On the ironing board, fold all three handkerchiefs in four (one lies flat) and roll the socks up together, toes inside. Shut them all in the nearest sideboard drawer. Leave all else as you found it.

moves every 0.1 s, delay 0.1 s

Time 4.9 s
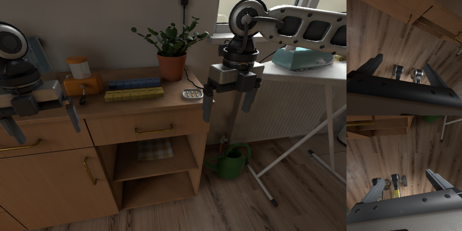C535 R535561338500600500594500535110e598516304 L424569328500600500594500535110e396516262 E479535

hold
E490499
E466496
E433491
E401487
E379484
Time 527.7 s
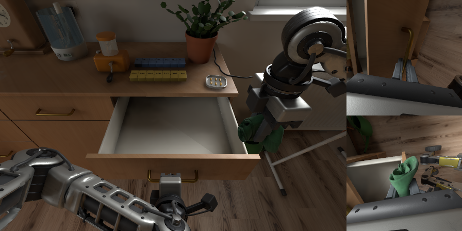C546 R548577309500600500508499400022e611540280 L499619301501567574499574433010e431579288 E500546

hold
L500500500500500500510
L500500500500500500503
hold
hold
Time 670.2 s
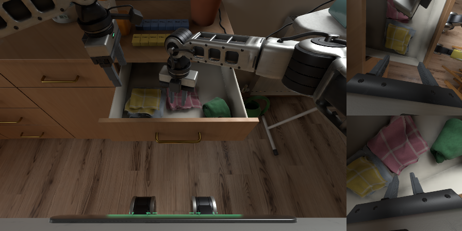C558 R504619340500599488596497473031e562548305 L463584340508600500500500400076e401535296 E500557

R491513499499484502500
R492512499499486502500
R495508499499489502500
R497505500500493501497
R498502500500497500497
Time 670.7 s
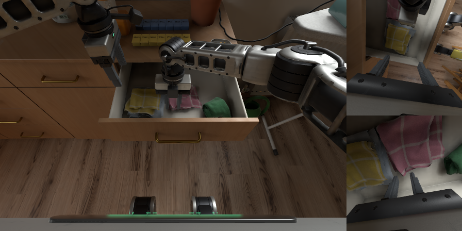C558 R500625340500599486600500499031e556551305 L463584340508600500500500400076e401535296 E500557

hold
R500500500
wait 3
R500501500
R500502500
R500504500
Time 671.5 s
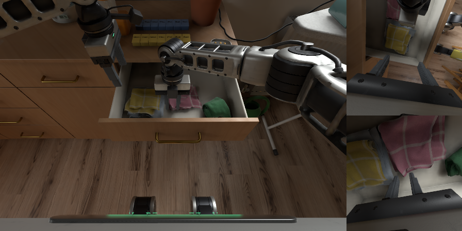C558 R500626340500599486600500501028e555552305 L463584340508600500500500400076e401535296 E500557

R500506501
R500507501
R500507501
R500507501500501500500
R499507501
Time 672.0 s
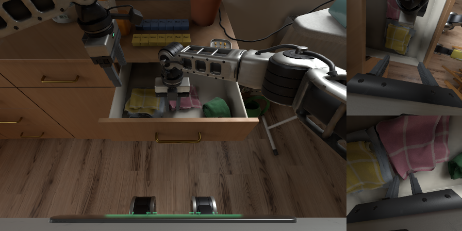C558 R500629340500599486600500500028e554553304 L463584340508600500500500400076e401535296 E500557

R499505500
R500503500
hold
hold
hold
R501500500500500500495
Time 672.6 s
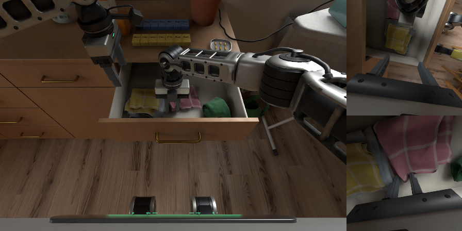C558 R500631340500599486600500500028e552554304 L463584340508600500500500400076e401535296 E500557

R501500500500500500490
R502500501
R502500501500500500494
R502500500
R502500500500499500496
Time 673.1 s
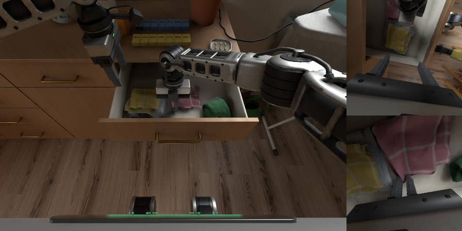C558 R501631340500599486600500500012e553554304 L463584340508600500500500400076e401535296 E500557

hold
R502500500500500500495
R502500500
R502500500
hold
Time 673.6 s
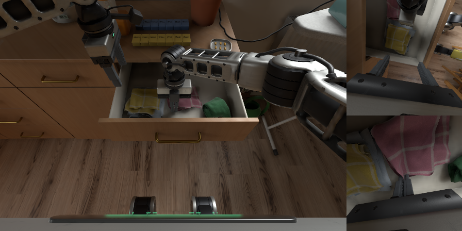C558 R501631340500599486600500500002e554554304 L463584340508600500500500400076e401535296 E500557

hold
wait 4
R500499500
R499497500
R499496500
R498497500
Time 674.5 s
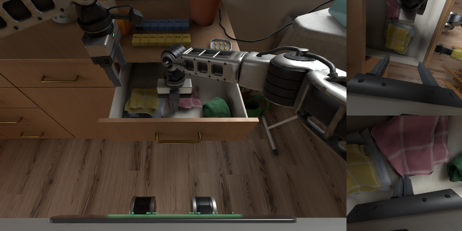C558 R502631340500599486600500500002e554554304 L463584340508600500500500400076e401535296 E500557

R498497500
R497498500
R496499500
R495499500
R495499500
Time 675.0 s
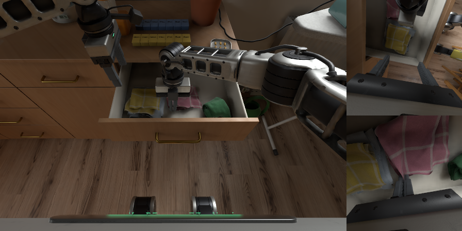C558 R500629340500599486600500500002e553553304 L463584340508600500500500400076e401535296 E500557

hold
R498500501
hold
hold
hold
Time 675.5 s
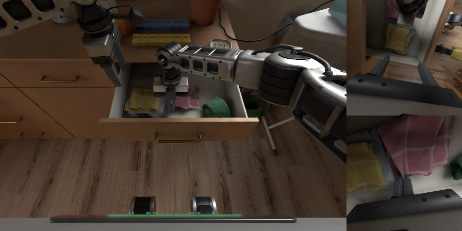C558 R499629341500599486600500500002e552553304 L463584340508600500500500400076e401535296 E500557

R500500500500500500510
R500501499500500500505
hold
hold
R500501500500500500503
hold
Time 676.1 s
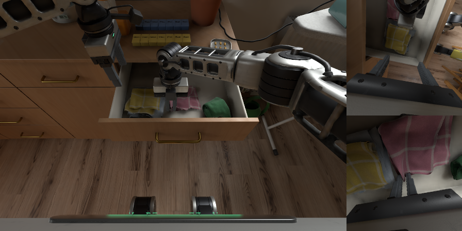C558 R499629340500599486600500500012e552553304 L463584340508600500500500400076e401535296 E500557

R499501499500500500509
R499501499
hold
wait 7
R500500500500500500494
hold
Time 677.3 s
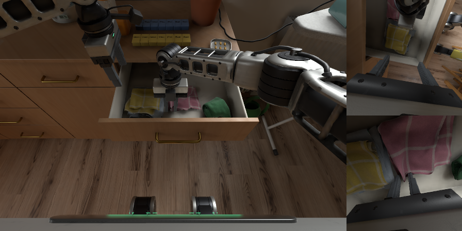C558 R498630340500599486600500500021e552554304 L463584340508600500500500400076e401535296 E500557

R501501500
hold
R501500500500500500495
R500500501
R500500501500500500497
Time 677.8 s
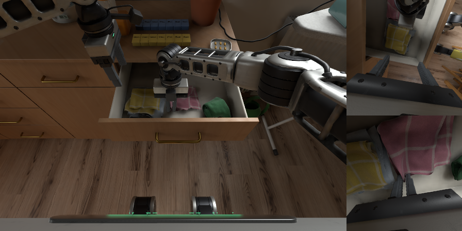C558 R499630340500599486600500500010e552554304 L463584340508600500500500400076e401535296 E500557

R500501500
hold
R501500500
R501500500500500500495
hold
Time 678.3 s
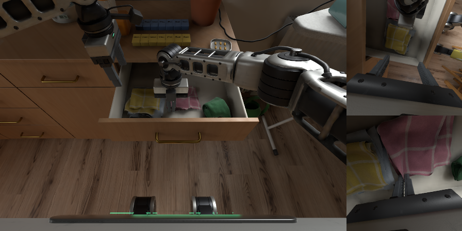C558 R499630340500599486600500500005e552554304 L463584340508600500500500400076e401535296 E500557

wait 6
R500499501
hold
R499497501
R498497500
R497497500
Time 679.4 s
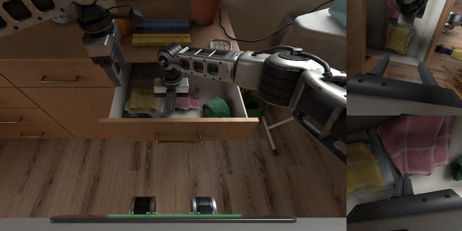C558 R499630340500599486600500500002e552554304 L463584340508600500500500400076e401535296 E500557

R497498501
R496498501
R496499501
R496499501
hold
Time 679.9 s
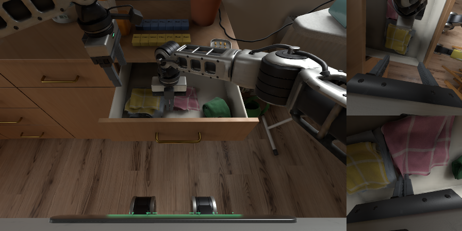C558 R497628341500599486600500500002e550553304 L463584340508600500500500400076e401535296 E500557

R499500500
hold
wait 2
R499500501
R498500502
R497500502
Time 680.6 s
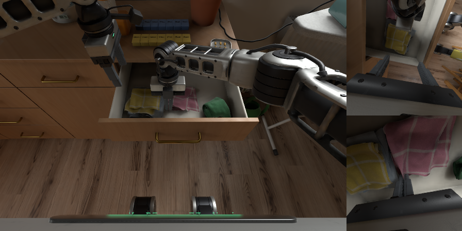C558 R496628341500599486600500500002e549553304 L463584340508600500500500400076e401535296 E500557

R496500502
R496500502
R497500502
R497500503
R496500503
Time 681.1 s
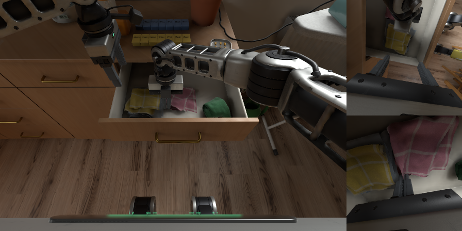C558 R494628342500599486600500500002e546553304 L463584340508600500500500400076e401535296 E500557

R496500502
R498500501500499499500
R499500501
R500500501500500500500
hold
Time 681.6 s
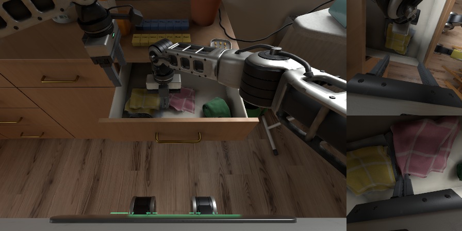C558 R493628343501599486600499501002e542553303 L463584340508600500500500400076e401535296 E500557

hold
hold
R500501499500500500510
R501501499500500500511
R502502499
R502502499500500500506
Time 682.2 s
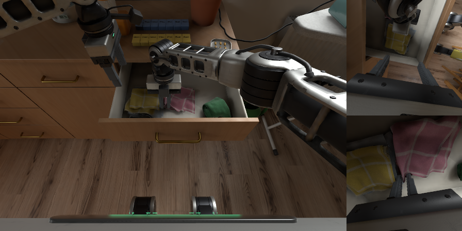C558 R493629343500599486600500501013e543553303 L463584340508600500500500400076e401535296 E500557

R501502499
R501501499
R501501499
hold
hold
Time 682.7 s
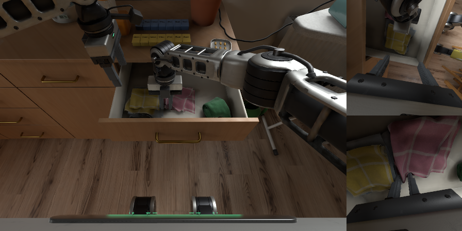C558 R494629343500599486600500501019e544553303 L463584340508600500500500400076e401535296 E500557

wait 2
R500498500
R500496500500501500503
R500492499
R501489499500500500505
R502490499
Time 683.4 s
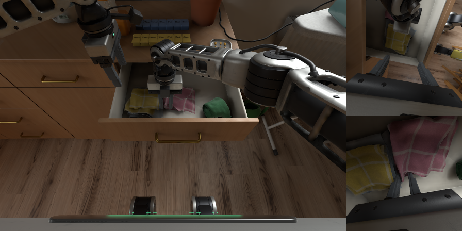C558 R494628343500599486600500500022e545552304 L463584340508600500500500400076e401535296 E500557

R503492499500501500500
R505495497499502500500
R508497497498503500500
R511498496498503501500
R514498495498503501504
